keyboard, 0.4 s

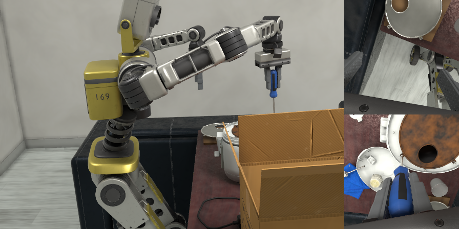R 317 498 1656, 2 100 1, -97 3 -25, 24. L 73 576 2019, 0 100 0, 6 0 -100, 110. Base. Camera 817, -2 33 94, 100 7 0

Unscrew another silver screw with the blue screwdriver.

R> d2 s2 q46 x24
